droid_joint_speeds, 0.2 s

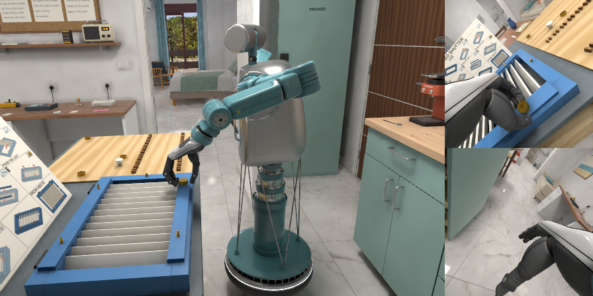R joints 27 111 -79 143 -10 -33 102, 261 -394 795, -8 0 -100, 100 0 -8, 96, tips 15 -12 123, 21 106 124, 4 106 125. L joints 76 131 -84 109 113 -38 -19, 260 624 948, -1 0 -100, -98 -20 1, 33, tips 15 -23 124, 21 -70 125, 4 -71 125. Torso joints 247. Base. Camera 20 1445 1340, 14 -93 -33, -99 -14 -2

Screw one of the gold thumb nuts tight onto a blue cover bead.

[0.00, -0.01, 0.00, 0.00, 0.00, -0.01, 0.00, 0.00, 0.000, 0.000, 0.000, 0.000, 0.000, 0.000, 0.000, 0.000, 0.000, -1.12, 0.20, 0.32, 0.49, -1.19, 0.86, 2.52, 0.66, 0.000, 0.000, 0.000, 0.000, 0.000, 0.000, 0.000, 0.000, 0.000, 0.001, 0.000, 0.000, 0.00]
